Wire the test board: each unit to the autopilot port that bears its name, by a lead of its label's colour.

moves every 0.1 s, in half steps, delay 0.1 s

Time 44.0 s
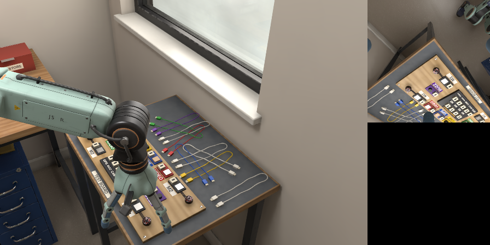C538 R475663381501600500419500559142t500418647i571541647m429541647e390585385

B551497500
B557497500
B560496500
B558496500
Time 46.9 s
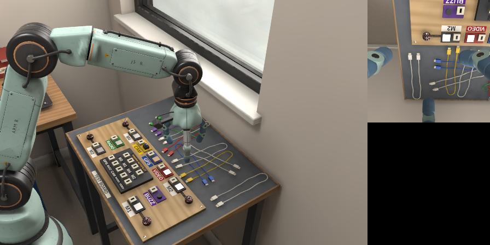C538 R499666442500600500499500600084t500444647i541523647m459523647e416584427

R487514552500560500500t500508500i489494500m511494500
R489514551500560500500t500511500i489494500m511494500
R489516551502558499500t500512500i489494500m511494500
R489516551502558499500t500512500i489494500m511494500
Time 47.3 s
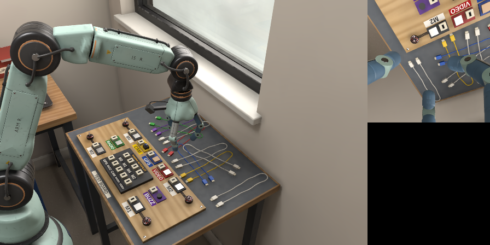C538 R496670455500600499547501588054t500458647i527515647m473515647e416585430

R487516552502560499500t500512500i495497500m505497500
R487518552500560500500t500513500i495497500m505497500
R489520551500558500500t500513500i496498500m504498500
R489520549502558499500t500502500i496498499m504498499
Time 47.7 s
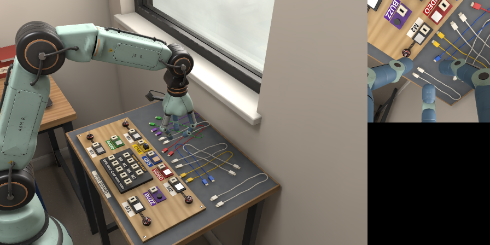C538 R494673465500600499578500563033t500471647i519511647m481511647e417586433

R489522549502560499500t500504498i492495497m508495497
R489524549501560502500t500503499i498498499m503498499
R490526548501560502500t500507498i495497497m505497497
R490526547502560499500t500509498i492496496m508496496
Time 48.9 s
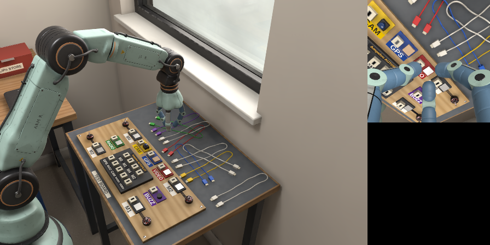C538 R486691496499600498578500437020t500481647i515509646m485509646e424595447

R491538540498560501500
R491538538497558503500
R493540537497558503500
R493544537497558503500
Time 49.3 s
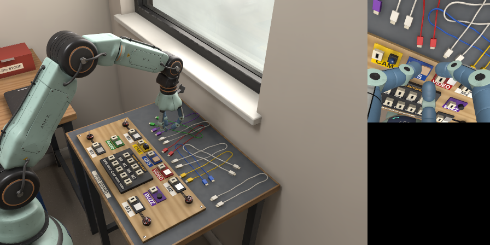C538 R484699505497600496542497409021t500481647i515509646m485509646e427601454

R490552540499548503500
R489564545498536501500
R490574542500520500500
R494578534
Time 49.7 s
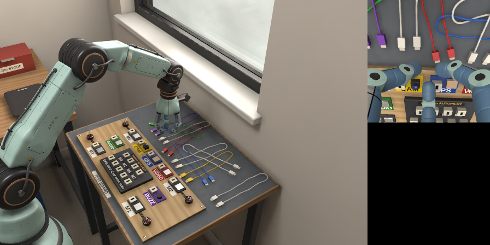C538 R482711514493600495507496400021t500481647i515509646m485509646e431610462

R496560518
R496538508
R499516503
R500504500
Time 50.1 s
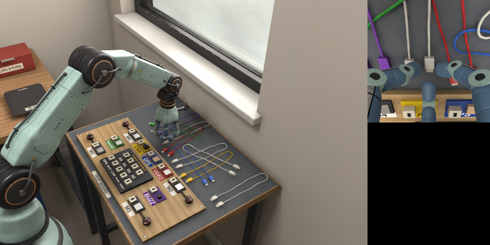C538 R481724519493600496504496400021t500481647i515509646m485509646e434617467

hold
hold
R507506502500496500500
R512514504500494500500
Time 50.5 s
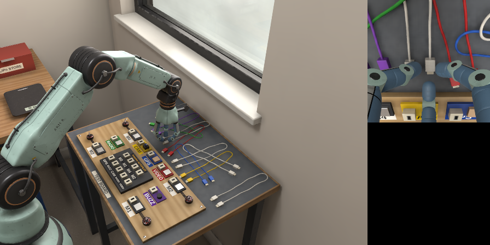C538 R481725519493600496506496400021t500481647i515509646m485509646e435618468

R510518503500496500500
R503516501
R497508499
R494504496
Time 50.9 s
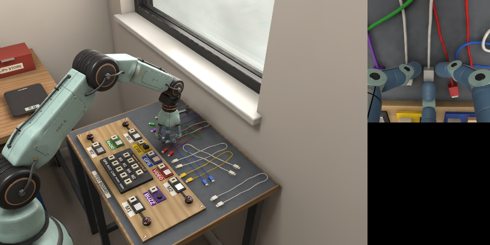C538 R483728520493600496507496400020t500481647i515509646m485509646e436620469

R494504496m499500501
R497504499
R500504500
R503506501
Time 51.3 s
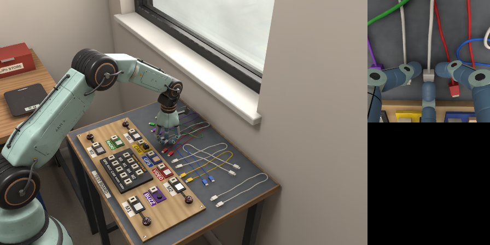C538 R482729519493600496507496400021t500481647i515509646m484509646e435620468

hold
hold
R500506500t500505500i497498501
R498506501i497498500
Rt500505500i496497500
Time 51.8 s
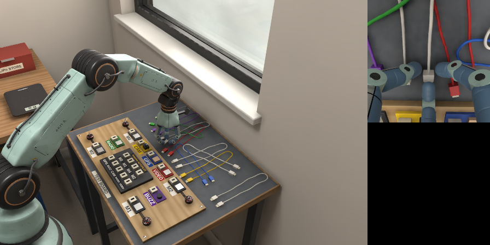C538 R482729519493600496507496400020t500482647i515509647m484509646e436620469

R500504500t500501499i498499499m500499500
R500496500t500505497i493496496m505496497
R500484500t500506497i492495496m507495497
R500474500m507496497
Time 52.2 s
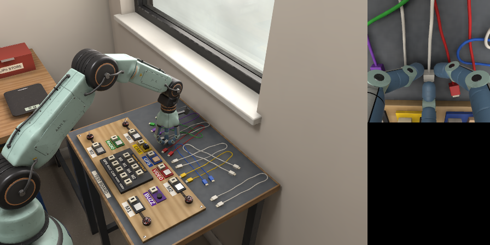C538 R482729519493600496507496400016t500485647i513508647m485509646e435620468

R500470500t500507497i492494496
R500476500t500508497i492493495m506497497
R500484500
R500492500m506496497
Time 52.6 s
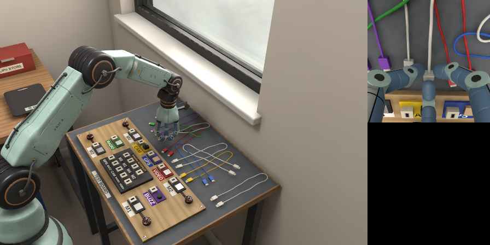C538 R481723519493600496507496400013t500486646i512508646m487508645e434617467

hold
hold
R499488498500496500500
R496476495499490498500
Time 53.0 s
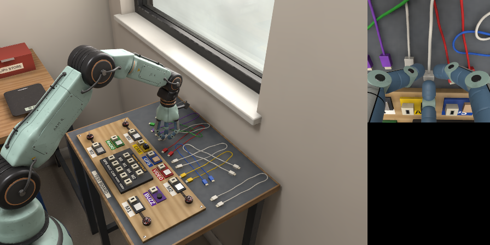C538 R481722519493600496507496400013t500486647i512508646m487508645e434616467

R488466490501476497500
R482458486505460496500
R477458479507452495500
R471462475505450496500i493492495
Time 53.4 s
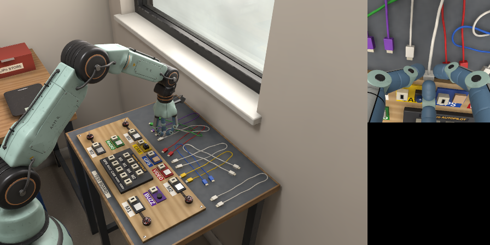C538 R479715517496600497526498403013t500486647i512508646m487508645e430610463

R466466472503448497500
R465472468504448499500t500509495i491491494m508495496
R464478467502450499500t500510494i489490493m509495495
R462482467500450500500t500511495m510494495
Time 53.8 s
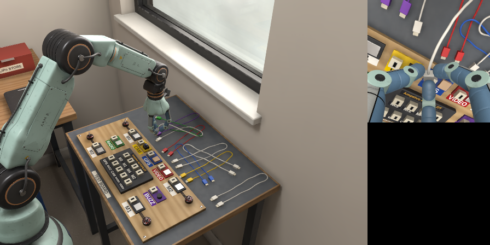C538 R472707511500600500561500420013t500486647i512508646m487508645e423599456

R459486466498450501500t500511495
R459490464501448502500i489489493
R461494464507448502500
R460498462516448503500
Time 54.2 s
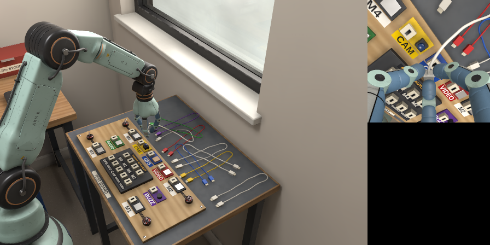C538 R463704502500600501589501454012t500486646i512507646m488507645e414591447

R460502462521450505500
R463506463522450507500
R466510468521454509500
R470514473516462509500
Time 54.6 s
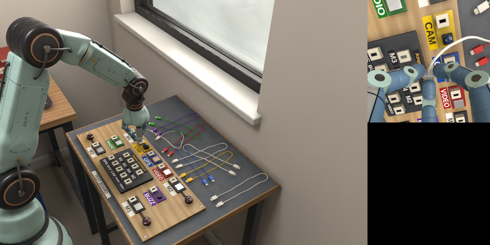C538 R455705495495599514599507487012t500486646i512507646m488507645e410586440

R477514479508476505500
R484514485503490503500t500509496i491490494m507496496
R492508490t500507496i493491495m504497497
Rt500508496
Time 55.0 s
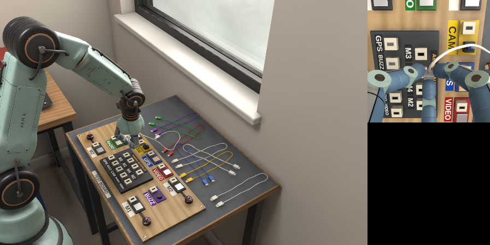C538 R449708490487597520599512507013t500486646i513507646m488507645e410585438

R500500500
hold
R496502501
R490506508501500502500t500508496m504498498
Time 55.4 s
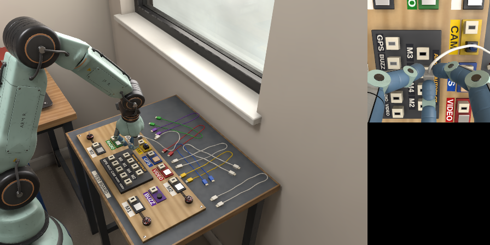C538 R449708490487597520599512506013t500486646i513507646m487507645e410585438

R482512515503500503500t500507497i493492496m503498499
R474526523505500502500
R473536525505500502500i494492496
R481536518506500504500
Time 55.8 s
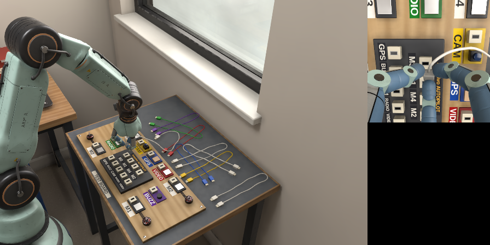C538 R445711493485596522599514507013t500485646i513507646m487508645e411586440

R492532507
R498524501
R497516499
Rm502498499
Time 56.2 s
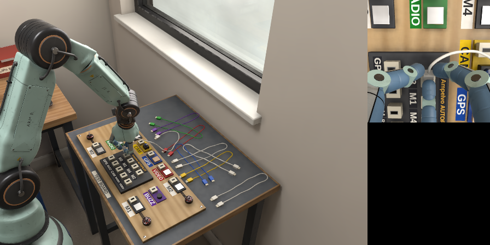C538 R443718495483596524599515507013t500485646i513507646m487507646e414589444

R500504500
Rt501509496i491492495m502498499
Rt501510495i490492494m503497498
R500502500t501509496
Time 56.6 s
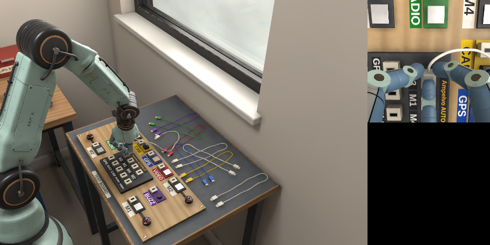C538 R443719495484596524599515507013t500485647i514506647m488507645e415589444

R501500497t501508496i492493495m501498499
R502500495t501507497i493493496m500499500
R505502492t501507497i493494496
R505502492i494494496m499499500
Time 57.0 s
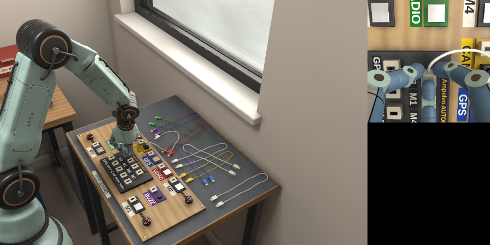C538 R443719494484596524599515507013t500485646i513507647m487507645e415589444

R504500494499498496500t501506497
R504496494495496491500i494495497m503499499
R504496492492496490500i493496497
R504496492492496490500
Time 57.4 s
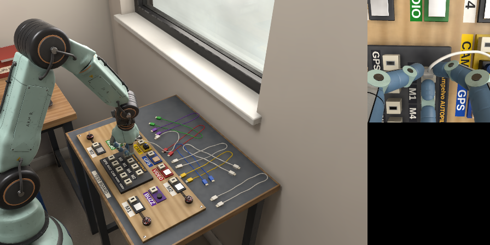C538 R444718493487597522599512509013t500485646i514507647m489506644e414589444

R504496494494496489500t500504498i495496497m500501500
R502498495494496489500t500505498i494495497m500501500
R502498495494496489500t500503499i496496498m498501501
R502498495494498489500
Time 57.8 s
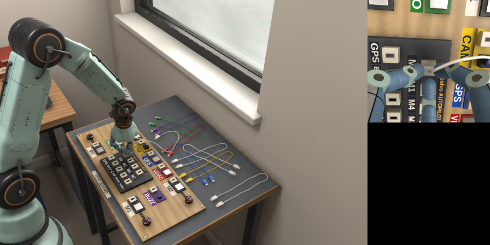C538 R444717492494598517599504511012t500486646i513508646m490506644e411587443

hold
Ri496497498
hold
R500500500
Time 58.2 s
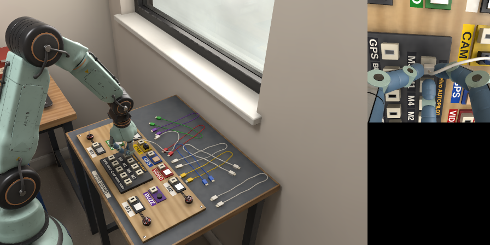C538 R445717491497599515599501512013t500485646i513508647m488507645e410587442

Rt500504498i494496497m501499499
R501500497498500501500t500506498i492495496m503498498
R503500497i492494496
R504504499499496503500m503499499
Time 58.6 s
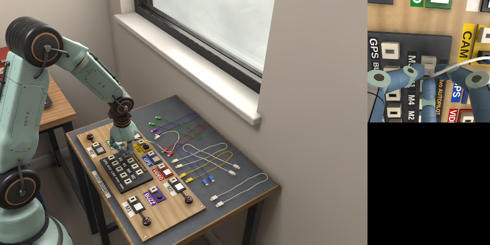C538 R445717491497599514599501512011t500486646i511509646m490506644e410587442

R500508500500492500500t500506497
R497510499507492489500t500507497i492493496m502499499
R493510498511492479500t500508496i491491494m503498498
R495508498509494484500t500509496i490490494m505497498
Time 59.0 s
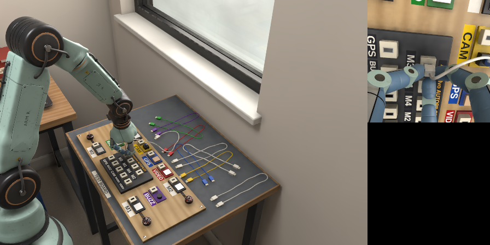C538 R445718491501598517599496517008t500487646i510510646m493505643e410587442

R500506500503496497500t500510495i489489492m505497497
R505508502493496511500t500512495i488487492m505497497
R506508504484496521500t500513494i486486491m506496496
R508508505482496526500i487486491
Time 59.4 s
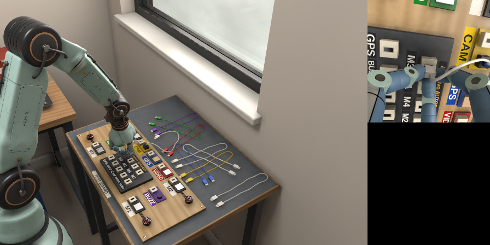C538 R445719491499599517598497521005t500488646i508511645m495503641e410587442

R508510505484496525500
R506512504489498517500
R501512502497500503500
R497512499507500489500
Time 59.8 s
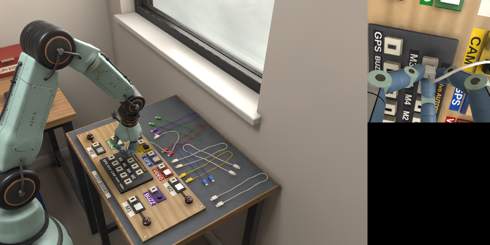C538 R446719491484599507597514522004t500487646i507510644m496502641e416591447

R495512498514500480500
R495512498512500481500
R498512501506500487500
R501512504495500504500
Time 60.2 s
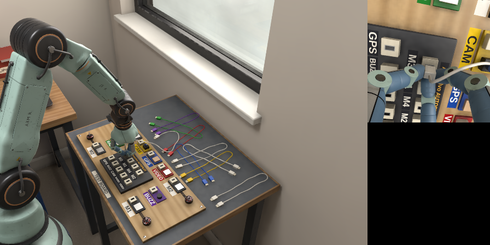C538 R445719490496599515597500523004t500487646i506510644m496501640e412588444

R504512505489502517500
hold
R501510502500500500500
hold
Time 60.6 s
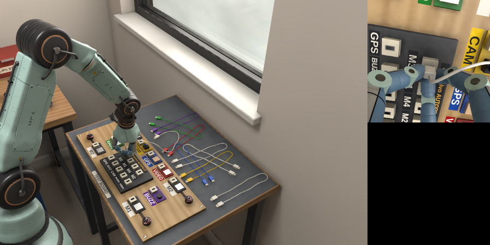C538 R445720491490599511597507522003t500487646i506511644m496501640e414590446

hold
R501510502
hold
R500510500499500498500t500515492i487485490m507497496
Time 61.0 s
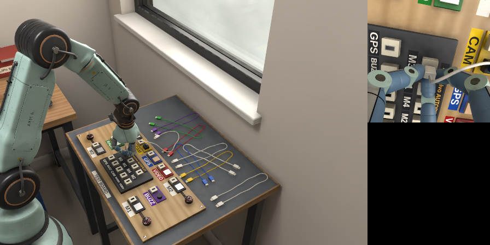C538 R445720491491599512597506523003t500487646i506511644m496501640e414589445

R500512500504496492500t500516492i485484489m508496495
R498512501506492487500m509496495
R498512501508490486500t500516491
R498514501508490486500
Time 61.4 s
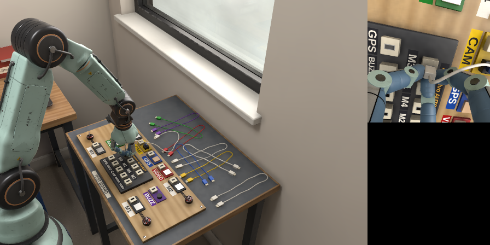C538 R445720491497599515596499527003t500487646i505511644m496501640e412588444

Ri486484489
R501510504499498498500
R504510505493498511500
R507510506487500522500
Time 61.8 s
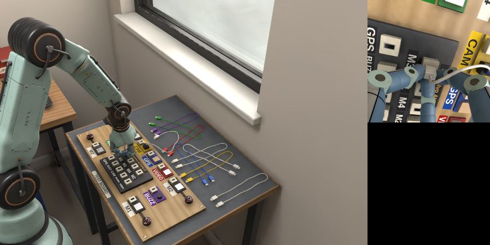C538 R445721491499599516595496531003t500487646i505511644m496501640e411588444

R507512506482500526500
R506510504482500526500
R503510503489500515500
R501510502497498503500
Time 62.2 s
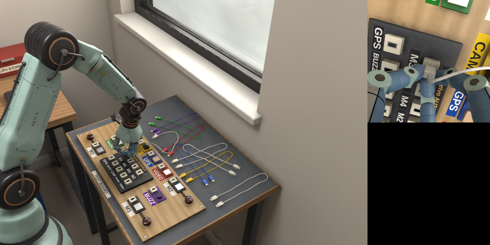C538 R446721491481598504594517530003t500486646i504511644m496500640e418593449

R498510501507498489500
R496510500513500478500
R495508498518500474500
R496508500516500475500
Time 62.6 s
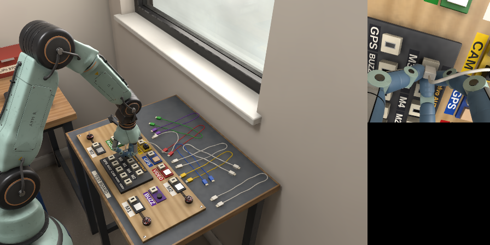C538 R445721491491599511595505532003t500487646i503511644m496500640e415591447

R498508501
R501506504500500500500
R504508505492500514500
R505508507486500520500
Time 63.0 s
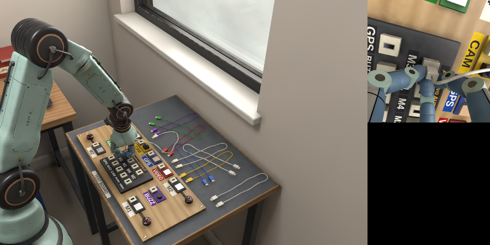C538 R445722490497599515595498532001t500488645i500511642m497499640e412589445

R505508507486500520500
R504508505489500517500
R503508503498500501500
R501506502508500486500i493485492
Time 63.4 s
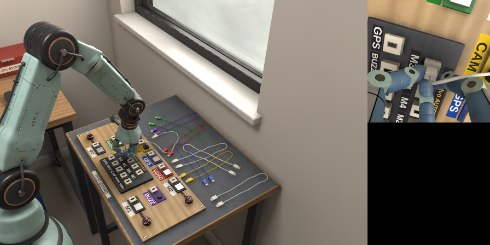C538 R445722491484598506594513531001t500488645i499509641m496498640e417592448

R499506503508500488500t500516492
hold
hold
R501504504i492487492
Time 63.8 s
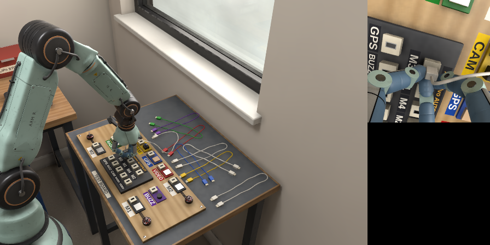C538 R445722490490599510595506532001t500489645i499510642m496499640e415591447

R501502504t500510495i496490495m504501498
Rt500500499i507496501m495506503
R501500504t500494501i515500504m489510506
R501496504t500493502i516501505m488510507
R501492504t500494502i516500505
